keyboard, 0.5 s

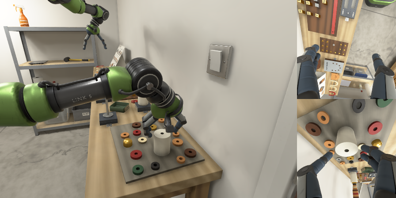R 45 296 475, -5 91 41, -99 0 -12, 69, tips 0 -44 144, 12 43 145, -12 42 145. L -387 86 1258, 0 100 0, -92 0 -40, 126, tips 0 75 145, 12 -74 147, -12 -74 147. Base. Camera 383, 0 36 93, 100 0 0

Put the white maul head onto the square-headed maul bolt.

R> f26 s1
